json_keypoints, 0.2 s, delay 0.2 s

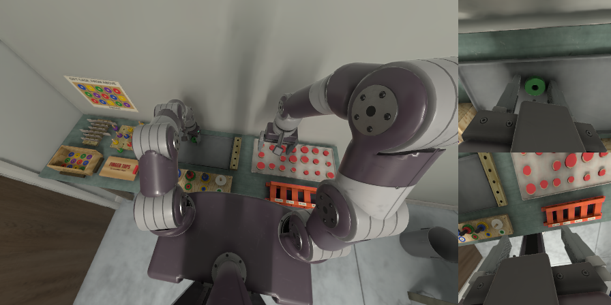R 345 -105 319, 0 0 -100, 0 -100 0, 94. L 521 306 17, -1 0 -100, -24 -97 0, 51. Base. Camera 7 11 872, 47 7 -88, 16 -99 0
{"right": {"points": [345.4, -105.3, 439.0, 345.2, -48.4, 318.9, 345.2, -162.4, 319.1]}, "left": {"points": [521.8, 305.5, 136.9, 512.7, 271.0, 16.9, 529.7, 340.2, 16.9]}, "base": [0.0, 0.0, 0.000]}

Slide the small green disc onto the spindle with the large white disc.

{"right": {"points": [345.1, -105.4, 439.0, 345.0, -48.6, 318.9, 345.0, -162.6, 319.1]}, "left": {"points": [521.9, 305.1, 136.6, 517.7, 290.1, 16.6, 525.1, 320.5, 16.6]}, "base": [-0.1, 0.1, 0.000]}
